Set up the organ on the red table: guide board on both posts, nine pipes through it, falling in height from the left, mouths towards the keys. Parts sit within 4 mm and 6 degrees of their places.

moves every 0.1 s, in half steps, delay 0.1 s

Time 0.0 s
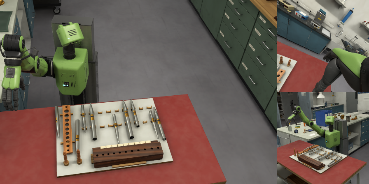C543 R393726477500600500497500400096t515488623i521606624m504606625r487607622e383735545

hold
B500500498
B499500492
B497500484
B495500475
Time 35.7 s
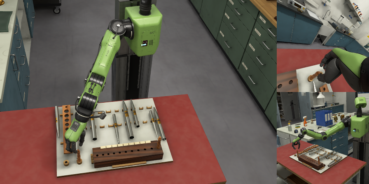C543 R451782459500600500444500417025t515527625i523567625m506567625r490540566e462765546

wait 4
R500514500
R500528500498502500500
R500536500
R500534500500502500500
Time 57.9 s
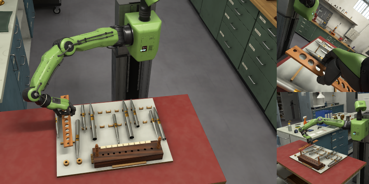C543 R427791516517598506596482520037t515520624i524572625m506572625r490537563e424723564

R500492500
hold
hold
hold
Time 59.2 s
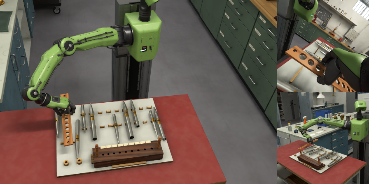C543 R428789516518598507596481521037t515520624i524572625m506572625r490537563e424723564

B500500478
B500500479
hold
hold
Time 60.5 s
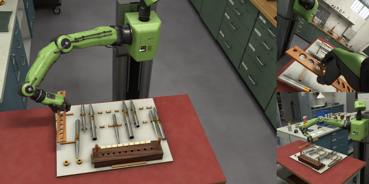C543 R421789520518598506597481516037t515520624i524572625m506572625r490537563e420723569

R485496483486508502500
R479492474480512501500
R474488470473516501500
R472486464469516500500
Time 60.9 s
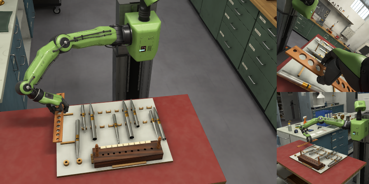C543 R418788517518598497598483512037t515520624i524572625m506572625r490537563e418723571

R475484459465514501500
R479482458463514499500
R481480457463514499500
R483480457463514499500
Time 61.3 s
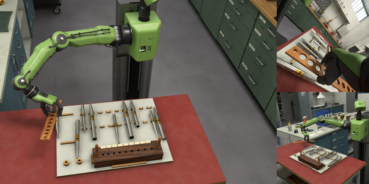C543 R413784508516594471599485505037t515520624i524572625m506572625r490537563e414723577

R485480458464514497500
R487482458464516497500
R487482458466518496500
R490482459467520494500
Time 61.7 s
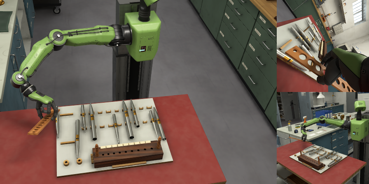C543 R409780498513583446599484499037t515520624i524572625m506572625r490537563e410725583

R490482459467520492500
R490484461469522491500
R490486461470524489500
R492488461472526487500
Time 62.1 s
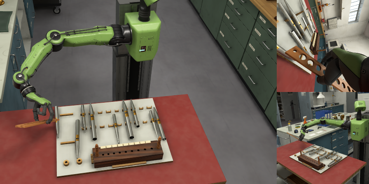C543 R406776489507568427597478488037t515520624i524572625m506572625r490537563e406731588

R492490463474526486500
R495490464476526486500
R497490464477526483500
R499490463479528481500
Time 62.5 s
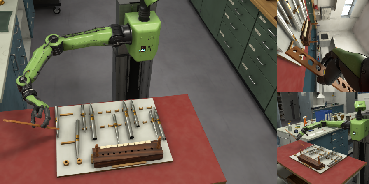C543 R404773480498552415590465476037t515520624i524572625m506572625r490537563e404741592

R503492462480528480500
R505492462482528480500
R507492461482528480500
R512492460482528480500
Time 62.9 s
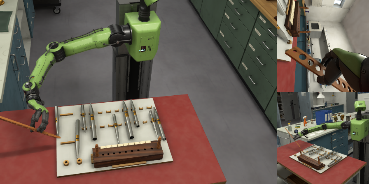C543 R404771472486541410578448465037t515520624i524572625m506572625r490537563e405754593

R518490458484528477500
R522488457486528477500
R529486453488528478500e544568462
R538482449492530477500e560562452
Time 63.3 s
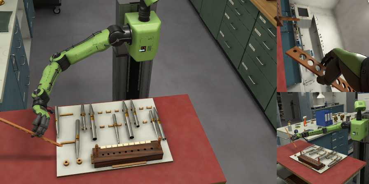C543 R406769464475535409562434458037t515520624i524572625m506572625r490537563e410768589

R550474444495530479500
R565478446501528481500
R573476446508526483500
R583478454515522486500
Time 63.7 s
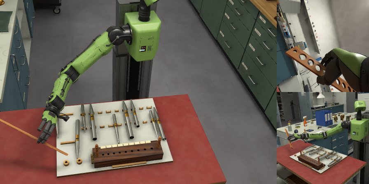C543 R416764452460536416538423449037t515520624i524572625m506572625r490537563e424781577

R591482462521516486500
R600488472526510487500
R607494481530504486500
R608502493531500486500
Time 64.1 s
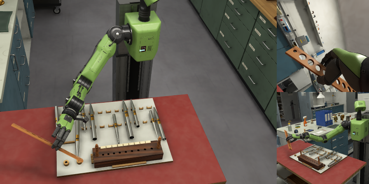C543 R432761444455550426524427436037t515520624i524572625m506572625r490537563e444784561

R608508501531496484500
R608510509531494484500
R607512514531494484500
R606512520531492484500
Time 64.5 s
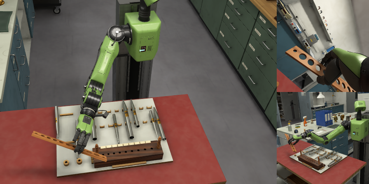C543 R458763444463572441517443420037t515520624i524572625m506572625r490537563e461782552

R603514525529492484500
R601514532529492484500
R600512536529492484500
R599512541529492484500
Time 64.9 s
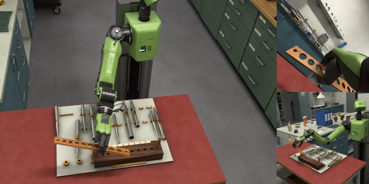C543 R480767449476587457516459410037t515520624i524572625m506572625r490537563e475780548

R596514545529492484500
R591514549530494486500
R585512548528494487500
R574514545524494488500
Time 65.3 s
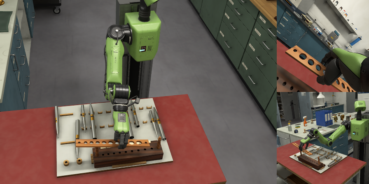C543 R498770458487595472518475405037t515520624i524572625m506572625r490537563e487778547

R559516538518496491500
R542516528515498494500
R527516518509498496500
R515510509
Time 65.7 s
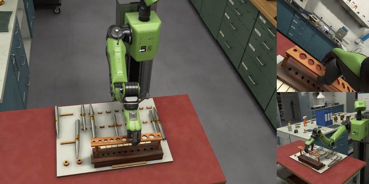C543 R514774468495599489519490402037t515520624i524572625m506572625r490537563e495778547

R505506505502500500500
hold
hold
hold
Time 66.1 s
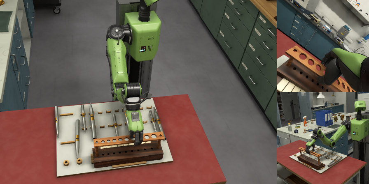C543 R515775469496600491520492402037t515520624i524572625m506572625r490537563e496779548

hold
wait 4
R500502500
R500504500502500501500
R498506500
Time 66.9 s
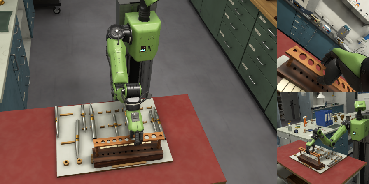C543 R516776469496600491520492402037t515520624i524572625m506572625r490537563e496779548

R498506500500498502500
R498508500
R500508500
R500508500
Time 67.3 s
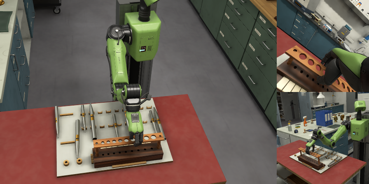C543 R515777469495600492521493402037t515520624i524572625m506572625r490537563e496779548

R500508500
R500508500
R500506500
R500506502
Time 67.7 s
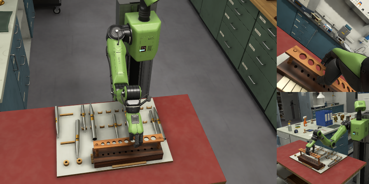C543 R515779469495600492521493402037t515520624i524572625m506572625r490537563e496780549

R500508502
hold
hold
hold
hold
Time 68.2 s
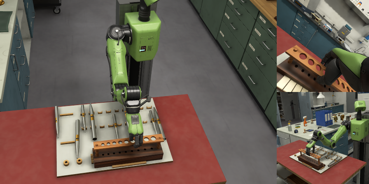C543 R515780469495600492521493402037t515520624i523572625m507572625r490536564e496781549

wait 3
Rt501516497i499493499m500493498r500499501
Rt500506499i500497499m500497499r500499500
Rt500499500i500501500m500501500r500501500
Rt500498500i500502500m500502500r500501499
Rt500497500i500503500m500503500
Rt500496500i500504500m500504500
Rt500494500i500506500m500506500r500501501
Rm500505500r500502502
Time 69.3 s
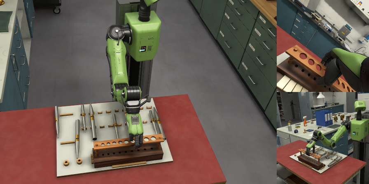C543 R515780469495600492521493402046t515516624i524577625m507577625r490537563e496781549

Ri500503500r500502503
Rt500499500r500502502
hold
hold
hold
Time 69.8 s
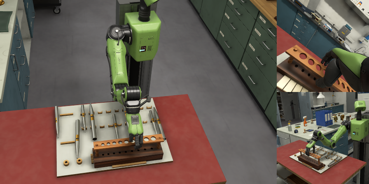C543 R515780469495600492521493402054t515512624i524581625m507581625r490540566e496781549

R500494500
R500488500
R500478500
R500472500
R500470500
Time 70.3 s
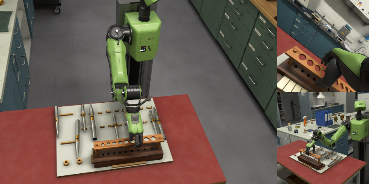C543 R515778469495600492521493402054t515512624i524581625m507581625r490540566e496780549

R500476500
R500484500
hold
hold
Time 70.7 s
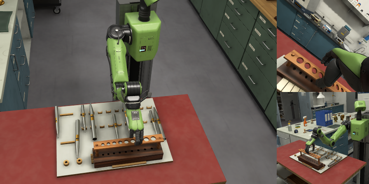C543 R515773469495600492521493402054t515512624i524581625m507581625r490540566e496776547

hold
R500498500
R500492500e500492500
R500484500e500484500
R500476502e500474500
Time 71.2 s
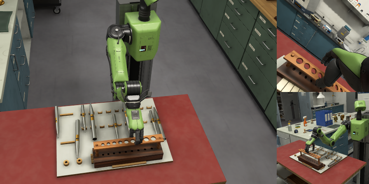C543 R515772469495600492521493402054t515512624i524581625m507581625r490540566e496776547

R500468502e500466500
R500458500e500458500
R500452500e501452498
R500444500e501448496
